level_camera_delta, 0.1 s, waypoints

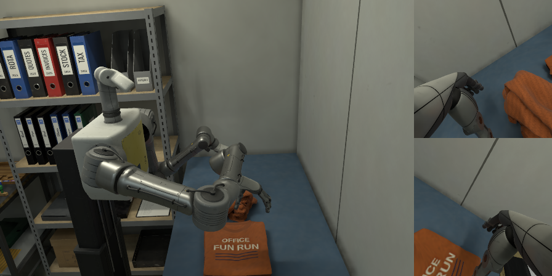R 122 798 1138, 0 100 0, 99 0 -14, 104, tips 9 -10 133, 25 112 135, 7 113 135, -11 113 131. L 53 876 1609, 4 100 1, -100 4 -9, 104, tips 9 10 133, 25 -112 135, 6 -113 135, -11 -113 131. Base. Camera 1077, -3 40 92, 100 7 0

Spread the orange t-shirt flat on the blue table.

R500499501500500500500 L502516478500497503500
